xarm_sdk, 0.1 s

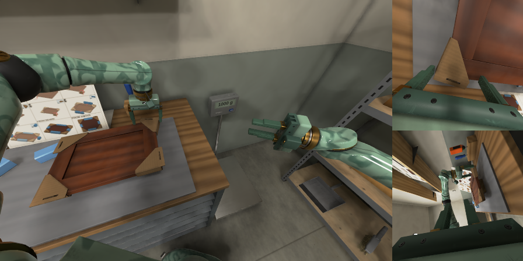R 479 -97 217, 9 100 0, -1 0 -100, 30. L 561 330 100, -7 12 -99, -50 86 14, 104. Base. Head 12 45. Camera 159 17 493, 69 15 -71, 21 -98 0
right.set_servo_cartesian([478.8, -96.8, 216.9, -90.1, 0.4, -5.4])
right.set_gripper_position(233)
left.set_servo_cartesian([560.8, 330.4, 99.9, 172.0, 0.2, -149.9])
left.set_gripper_position(803)
base.move(0.0, 0.0, 0.0)
head.move(12.0, 45.1)

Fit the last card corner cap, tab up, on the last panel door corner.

right.set_servo_cartesian([478.8, -97.0, 216.7, -90.1, 0.4, -5.4])
left.set_servo_cartesian([541.5, 332.4, 99.4, 171.9, -0.1, -149.9])
head.move(11.9, 45.1)
